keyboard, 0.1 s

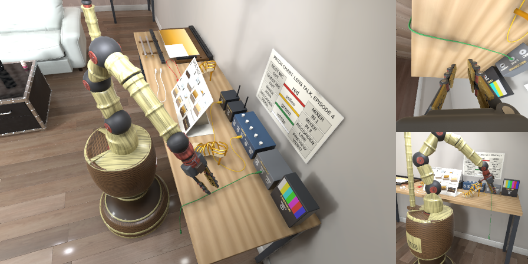R 126 878 454, 53 82 -22, 62 -20 76, 31. Base. Camera 1854, 6 75 66, 100 -8 0

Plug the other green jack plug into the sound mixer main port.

> a1 s1
